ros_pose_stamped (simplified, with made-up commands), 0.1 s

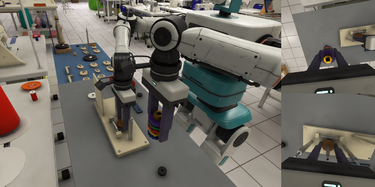R 484 -2 49, 1 1 -100, -1 -100 -1, 53. L 465 211 190, 0 1 -100, 0 -100 -1, 50. Base. Camera 673 502 532, -39 -75 -54, -90 44 4
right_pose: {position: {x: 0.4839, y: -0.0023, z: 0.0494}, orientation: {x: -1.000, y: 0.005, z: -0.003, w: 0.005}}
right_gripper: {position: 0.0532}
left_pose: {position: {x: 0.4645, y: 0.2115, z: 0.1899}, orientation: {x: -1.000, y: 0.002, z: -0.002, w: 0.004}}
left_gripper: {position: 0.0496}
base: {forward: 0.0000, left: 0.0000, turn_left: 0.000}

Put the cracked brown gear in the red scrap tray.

right_pose: {position: {x: 0.4839, y: -0.0032, z: 0.0776}, orientation: {x: -1.000, y: 0.005, z: -0.003, w: 0.004}}
right_gripper: {position: 0.0435}
left_pose: {position: {x: 0.4643, y: 0.2113, z: 0.1906}, orientation: {x: -1.000, y: 0.002, z: -0.002, w: 0.004}}
left_gripper: {position: 0.0401}
